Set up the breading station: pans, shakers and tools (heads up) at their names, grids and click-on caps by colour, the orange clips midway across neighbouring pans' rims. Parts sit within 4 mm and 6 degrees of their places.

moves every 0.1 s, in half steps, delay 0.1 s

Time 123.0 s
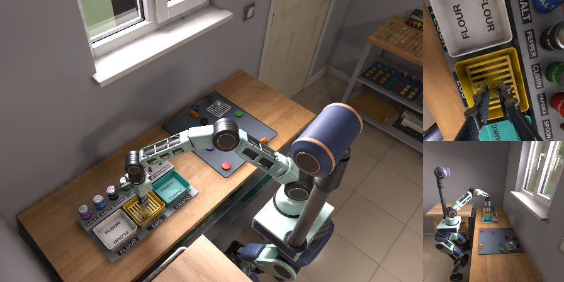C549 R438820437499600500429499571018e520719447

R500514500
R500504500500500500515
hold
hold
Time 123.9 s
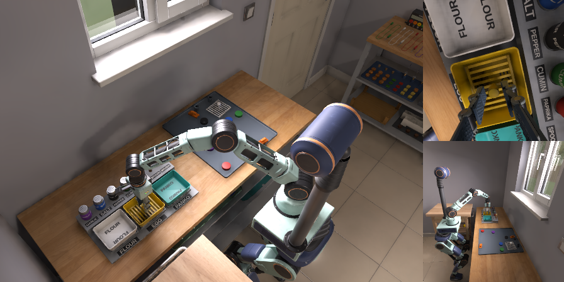C549 R438825437499600500429499571033e519720447

R503448503
R507438512
R520440540500502500500
R534452570498506501500
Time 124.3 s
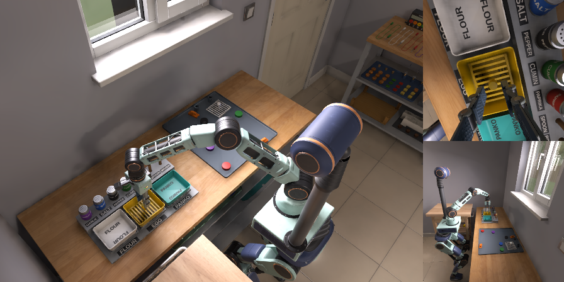C549 R438814438499600500429499571033e522716447

R545468590497512500500
R549480594497516503500
R548490593495520504500
R550492596495526504500
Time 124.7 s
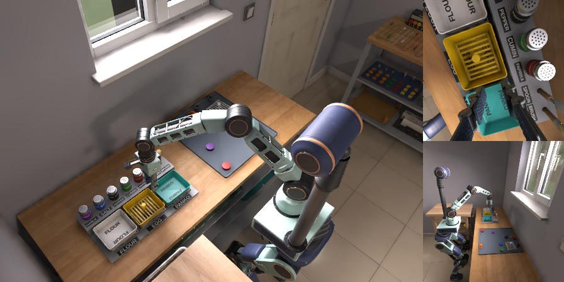C549 R447807456497600499435499576033e532707455

R549496597495526504500
R547500596498526504500
R547502596498526504500
R547500596497526505506
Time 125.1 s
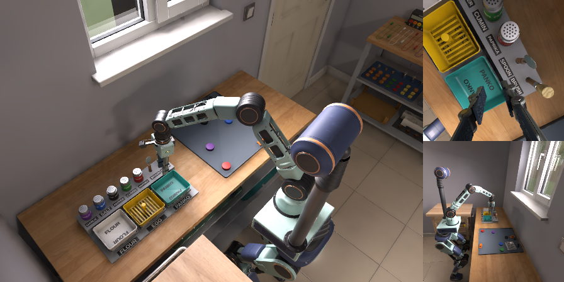C549 R457806477493600496451500587034e542701463

R547502596497526505500
R549502597499526506500
R547502596499526506500
R546502594498526507500
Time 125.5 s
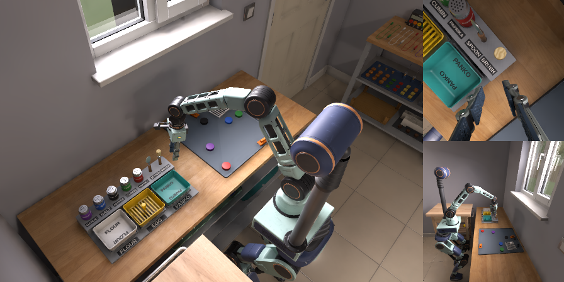C549 R468806498488599496469500595039e550699469

R550502599499528506500
R550500599499526506500
R547500596499526506500
R547502596501526507500
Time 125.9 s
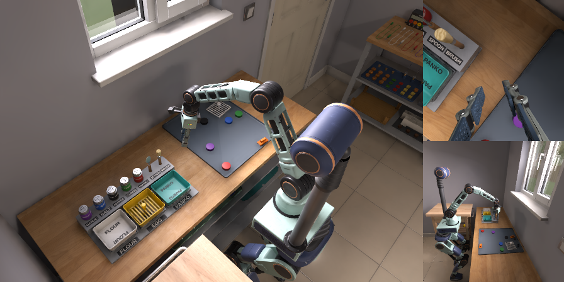C549 R477806517483599498486500599039e556698475

R549500597501528507500
R549500597501526507500
R547500596502526506500
R549500597502526506500
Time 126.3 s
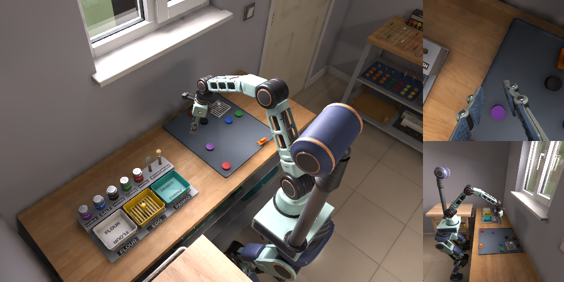C549 R489806540477597502508500600039e561700482

R549500597502526506500
R549500597502526506500
R549502597504528507500
R547502596504528507500
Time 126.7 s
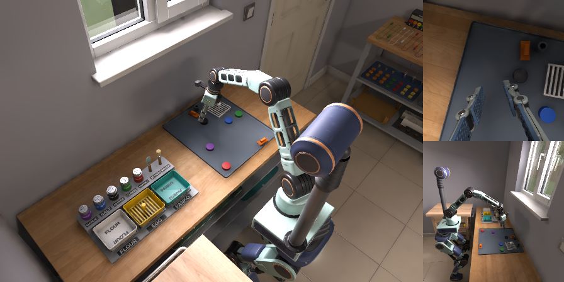C549 R500806562474596508528500596039e565704490

R550502599504526507500
R547504598505526506500
R547508596504524505500
R546514594504520505500
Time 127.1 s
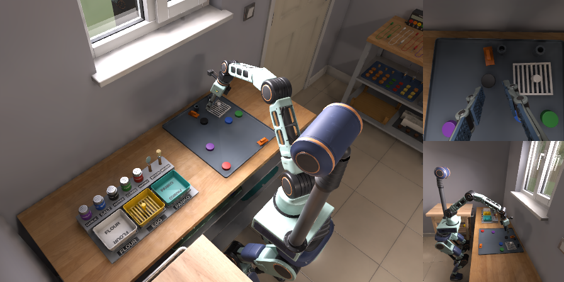C549 R511807583471595515546500589039e568711498

R544522585503514503500
R533526569504506502500
R522526546503502500500
R512526524
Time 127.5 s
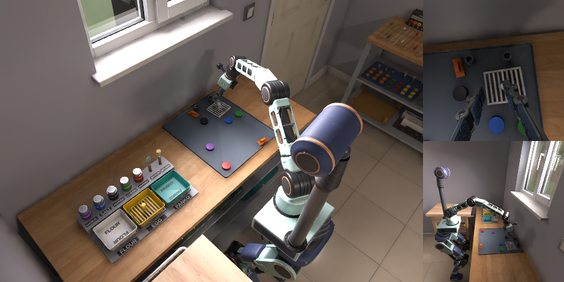C549 R520811601471594520555500583039e571722507

R503516510
hold
hold
hold
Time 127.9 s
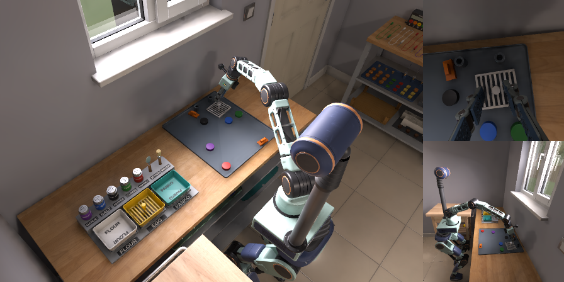C549 R522815604471594520556499583039e571726510

R500514500
R503530500
R503548500
R501552502
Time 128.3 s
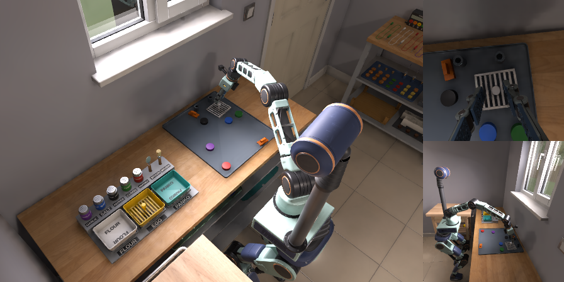C549 R522818604471594520556499583039e571727510

R498544501
R498528501501500502500
R500514500
hold
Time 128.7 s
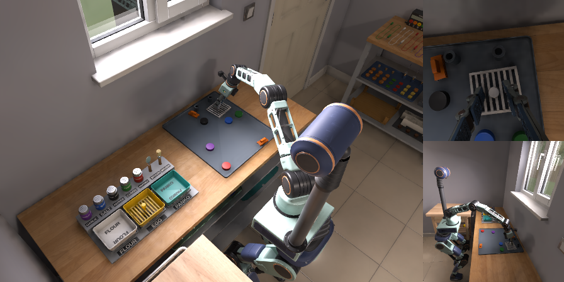C549 R522827604471594520556499583039e571731512

hold
R499500498500500500460
hold
hold
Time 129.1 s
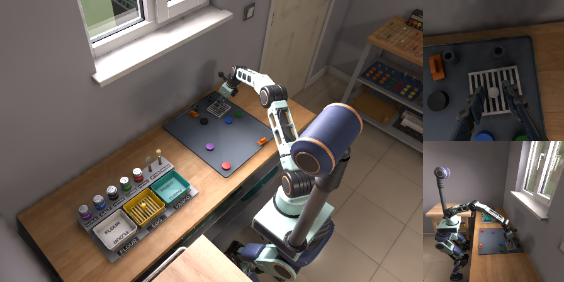C549 R522828604471593520556499583035e571731512

hold
hold
hold
hold
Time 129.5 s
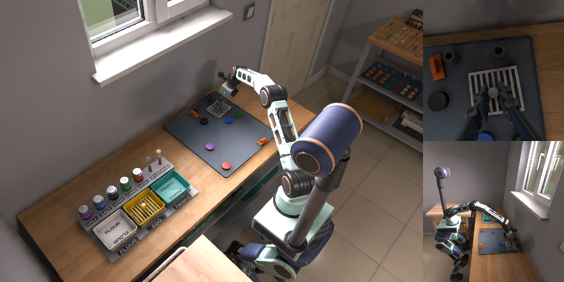C549 R522828604471593520556499583018e571731512

hold
R500484500
R500466500
R499442496
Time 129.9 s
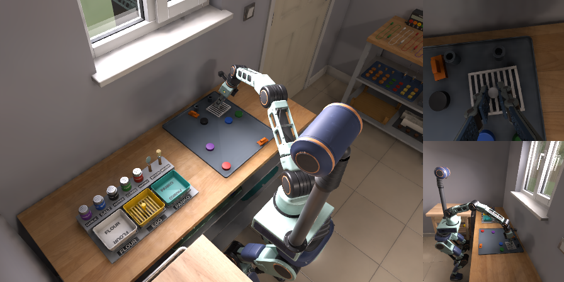C549 R522827604471593520556499583018e571730512

R495426488
R488410476
R481408461
R472416448
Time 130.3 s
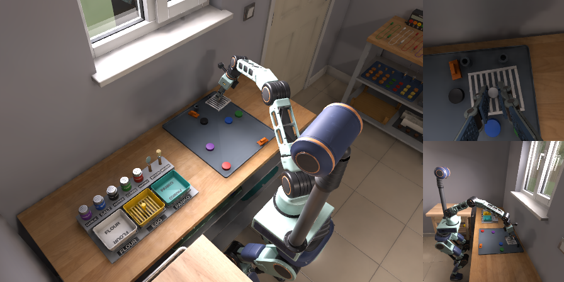C549 R520808601471593521556499583018e571722508

R464426434497502500500
R457438422
R454452416
R453466414
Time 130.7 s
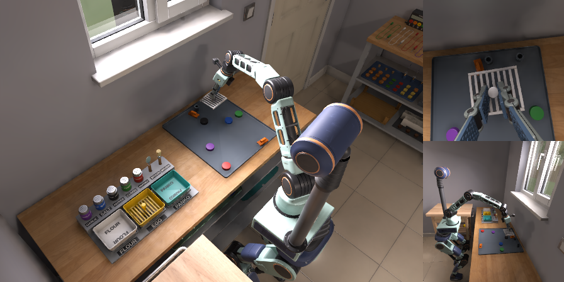C549 R512793586471593521557499582018e570708496

R449476410
R448484408499502498500
R447490407
R447494407
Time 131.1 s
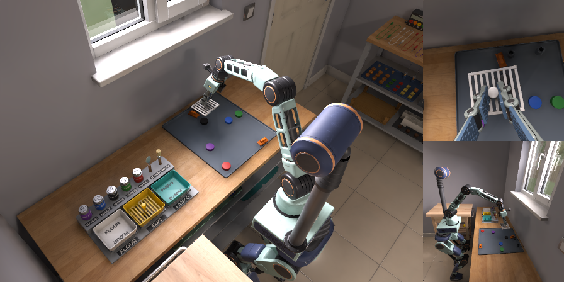C549 R500788566471594521557499582018e567698482

R447498407
R447498407
R448498408498502501500
R447496407
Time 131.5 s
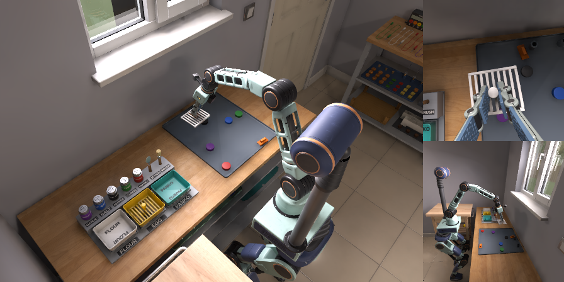C549 R489788546471594521558500582018e565692471

R448496405499502498500
R448498408
R448498408
R448498408
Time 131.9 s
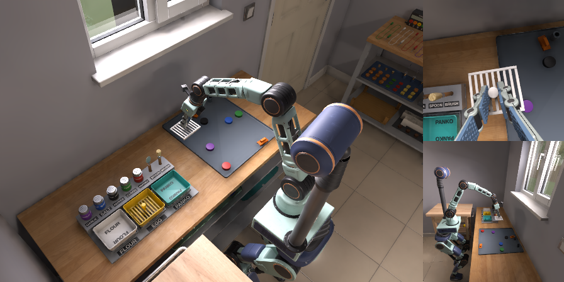C549 R477787525472594521559500581018e562689461

R450496407498502501500
R448498408
R447498407
R447498407
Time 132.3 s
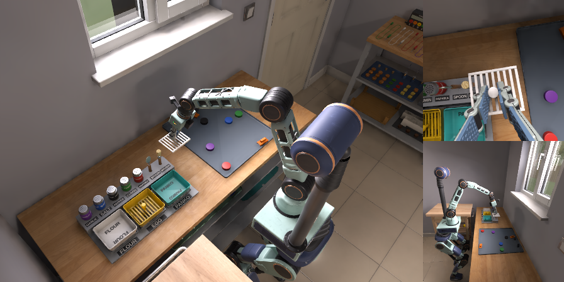C549 R466786505472594520560500580018e559688454

R448496408500502500500
R448496408
R447496407
R448496408
